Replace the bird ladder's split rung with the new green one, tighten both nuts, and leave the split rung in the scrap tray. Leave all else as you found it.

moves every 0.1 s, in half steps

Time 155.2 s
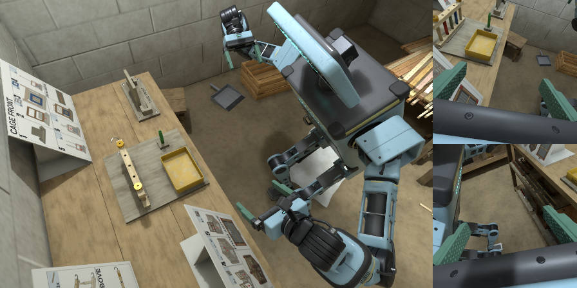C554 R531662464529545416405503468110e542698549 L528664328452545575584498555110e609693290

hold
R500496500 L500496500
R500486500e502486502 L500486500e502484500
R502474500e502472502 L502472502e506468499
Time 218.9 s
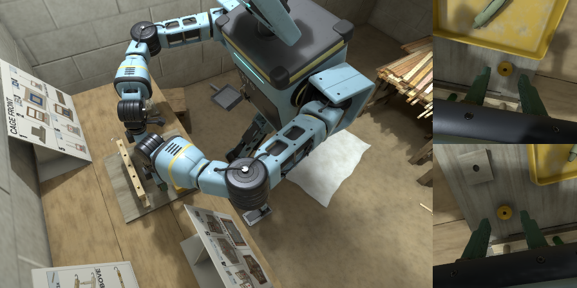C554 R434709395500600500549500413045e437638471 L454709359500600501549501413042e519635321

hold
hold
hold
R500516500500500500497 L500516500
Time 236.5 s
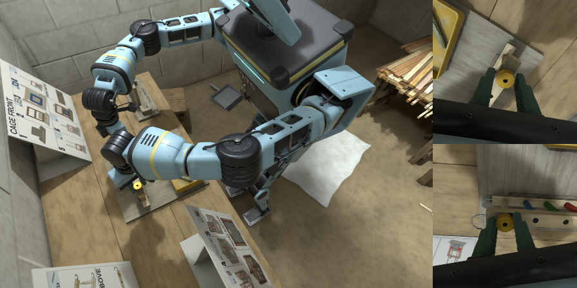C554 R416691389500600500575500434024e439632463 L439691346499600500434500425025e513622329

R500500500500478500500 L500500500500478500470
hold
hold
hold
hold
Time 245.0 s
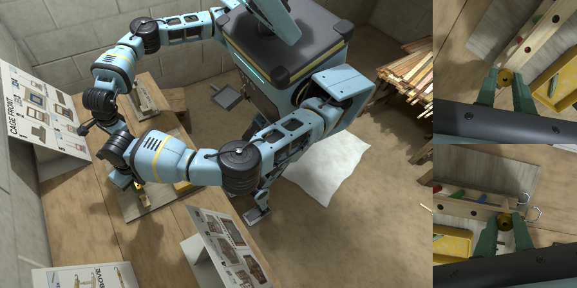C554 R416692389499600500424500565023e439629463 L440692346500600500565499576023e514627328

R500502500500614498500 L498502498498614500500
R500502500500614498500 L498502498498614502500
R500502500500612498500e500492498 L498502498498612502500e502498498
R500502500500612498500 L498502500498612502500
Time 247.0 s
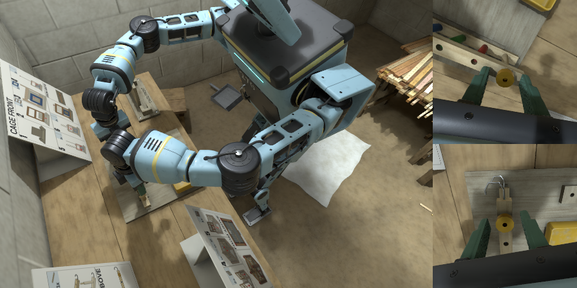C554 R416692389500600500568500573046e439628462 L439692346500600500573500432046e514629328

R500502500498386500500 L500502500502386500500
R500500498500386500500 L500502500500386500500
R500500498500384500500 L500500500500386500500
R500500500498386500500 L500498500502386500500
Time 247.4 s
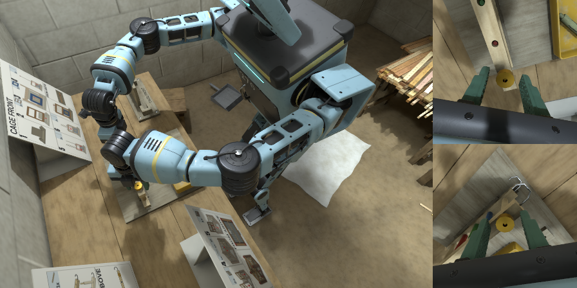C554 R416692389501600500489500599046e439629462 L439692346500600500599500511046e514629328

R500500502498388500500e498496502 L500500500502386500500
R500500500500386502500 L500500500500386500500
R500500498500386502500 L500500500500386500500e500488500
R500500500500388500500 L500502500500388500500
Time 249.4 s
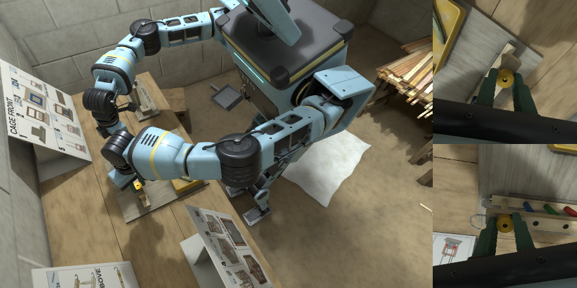C554 R416692389500600500578500437023e439631463 L439692346499600500438499422024e513622329

R500500500500494500500
L500502500500500500500
L500502500500500500500
hold
hold
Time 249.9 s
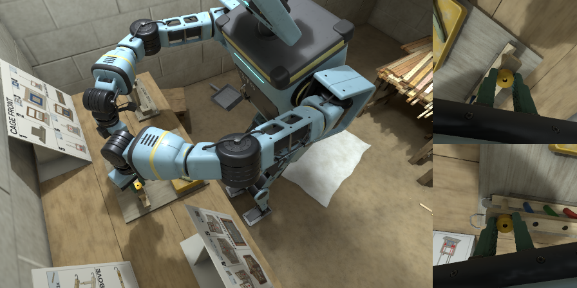C554 R416692389500600500579500438023e439631463 L439692347500600500438500421023e513622329

R500500500500546500500 L500502500500546500500
R500500500500590500500 L500502500500592500500
R500500500500608500500 L500502500500608500500
R500500500500608498500 L500502500498610500500
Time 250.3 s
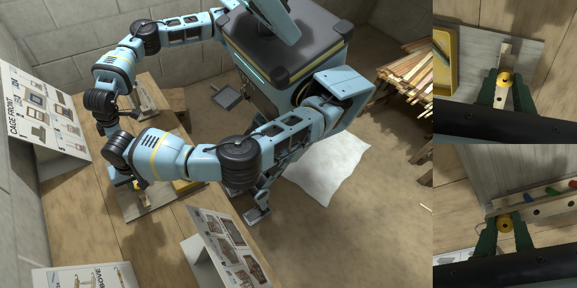C554 R416692389500600500536500407023e439631463 L439692347500600501407500463023e513623329

R500500500500608498500 L500502500498610500500
R500500500500608498500 L500502500498610500500
R500500500500610498500 L500502500498610500500
R500500500500610498500e500492498 L500502500498610500500
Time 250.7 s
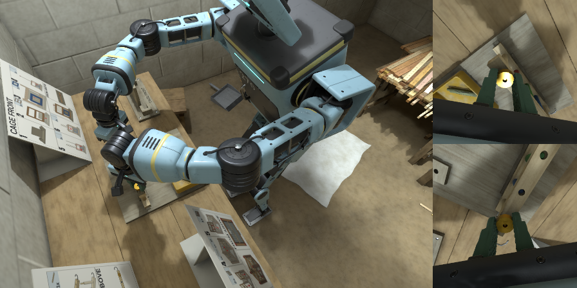C554 R417692389500600500457500410023e439631463 L439692347500600501410500543023e513625328

R498500500500610498500 L500502498498610500500
R498500500500610498500 L498502498498610500500e500500502
R498500500500610500500 L498502498498610502500
R498500500500610500500 L498502500498612502500
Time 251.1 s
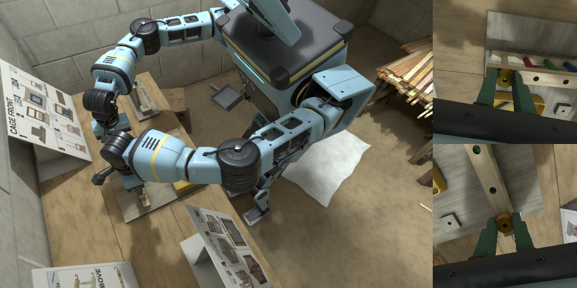C554 R416692389500600500405500469023e439630462 L439692347500600501470499595023e513626328

R498500500500608498500 L500502500498610502500
R498500500500610498500 L500502500498610502500
R498500500502610498500 L500502500498610502500
R498500500500610498500 L500502500498612500500
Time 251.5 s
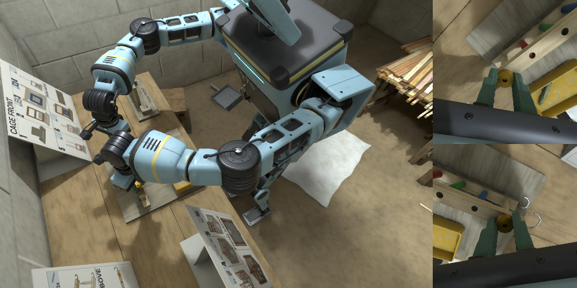C554 R416692389500600500412500548023e439630462 L439692347500600500549500587023e514628328

R498500500500610498500 L498502500498610500500
R498500502500610498500 L498502500498610502500
R498500502500608500500 L500502500498610502500
R500500502500608500500 L500502500498610502500e502498498
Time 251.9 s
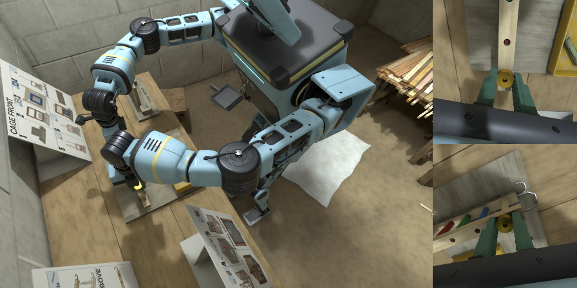C554 R416692389499600500475500597023e439630463 L439692347500600500597500523023e514629328

R498500500500608498500 L498502500498608502500
R498500500500608498500e501488496 L498502500500608500500
R500500500500610498500 L498502500500610500500
R500500502500602500500 L500502500500604502500
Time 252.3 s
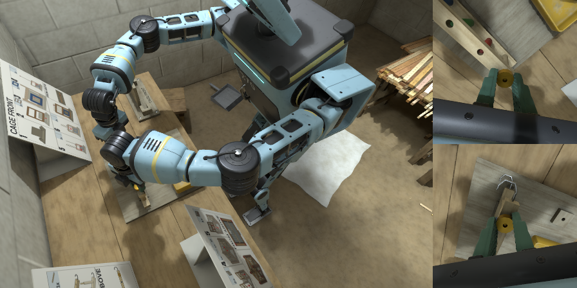C554 R416692389500600500553500585023e439628462 L439692346501600500584500445023e513629328

R500500500500566500500 L500502500500566502500
L500502502500526502500
hold
R498500498500504500500 L500502502500504500500
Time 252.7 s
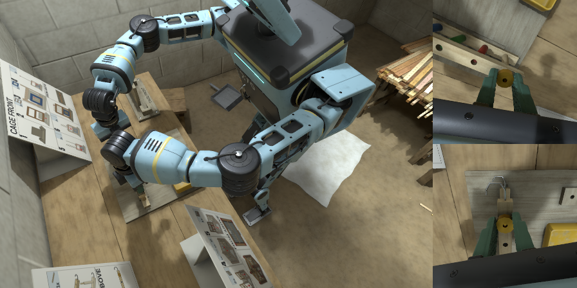C554 R416692389500600500574500567023e439628463 L439692346500600500565500424023e514629328

hold
R498500498500502500523 L500502502500504500523
hold
R500500500500502500500
hold
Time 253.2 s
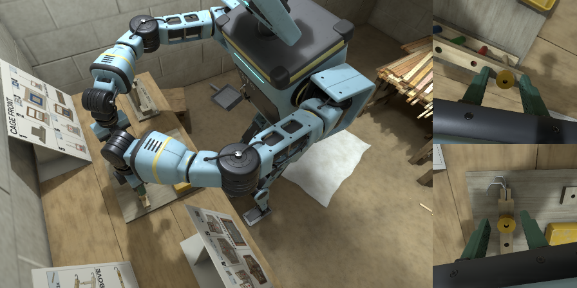C554 R416693389500600500575500566046e439628462 L439693347500600500564500423046e514630328

R500496500500500500514 L500494500500500500514
R500474500 L500472500
R502450502498498502500 L502448500498496502500
R510428510495482513500 L515428503495482513500
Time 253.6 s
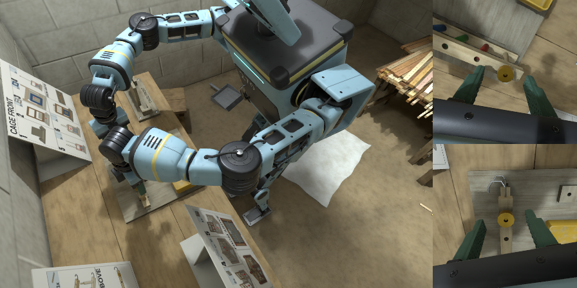C554 R416687389499600500575501567060e439625463 L439687346499600500565500424060e514627327

R523422520489466525500 L531422510491466524500
R532430528489454535500 L541432512489454535500
R536444533491446543500 L548446515490446541500
R535454531493444544500 L550454514495444544500e561460459
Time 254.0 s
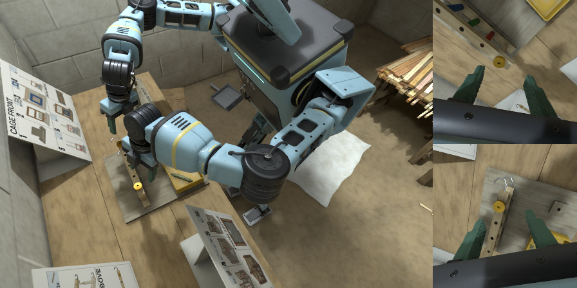C554 R422672395477596488547522586060e437614479 L447672349477596488584514448060e526617317

R535454530497446546500 L548454513497446546500
R532458528500454541500 L541460512500454541500
R520474518501474524500 L526476509501472524500
R507494505500492508500 L507494503502490508500
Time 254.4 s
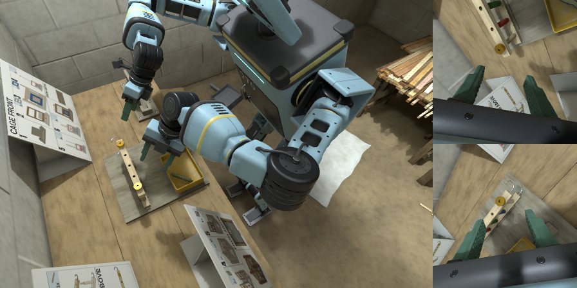C554 R428664401457587475510532594060e438608490 L456664351456587475589538475060e535611312

hold
R498502498 L498502498
hold
hold
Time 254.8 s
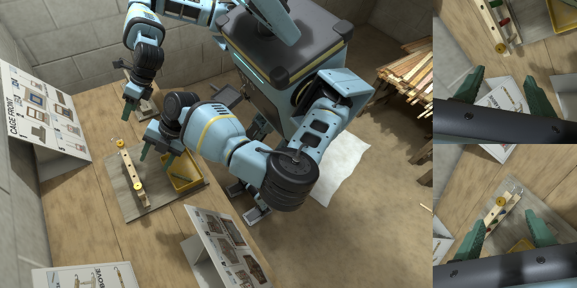C554 R428664400456586475509532594060e438608490 L455664351456587476589538476060e535611311

hold
L500500500
hold
L502500502
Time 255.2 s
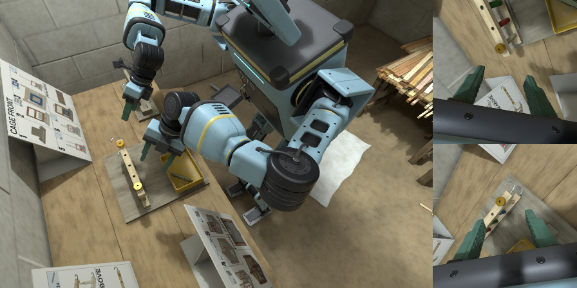C554 R428664400456586475509532594060e438608490 L455664351456587476589538476060e535611312

hold
L500500500
hold
hold
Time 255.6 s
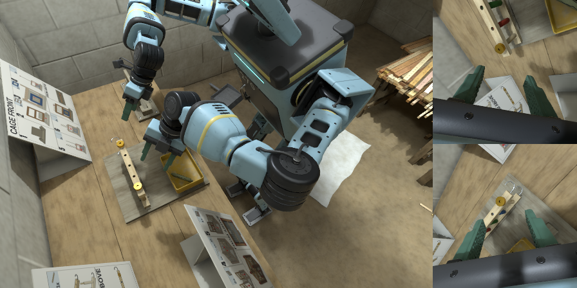C554 R428664401456586475509532594060e438608490 L456664351456587476589538476060e535611311

hold
hold
hold
hold
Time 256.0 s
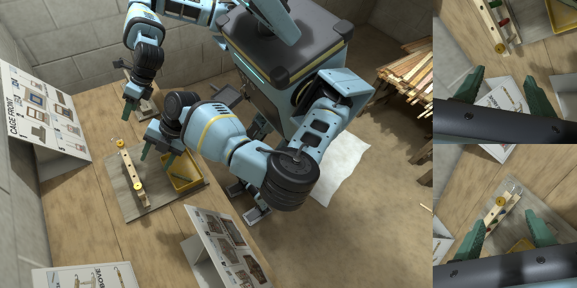C554 R428664401456586475509532594060e438608490 L456664351456587476589538476060e535611312

done
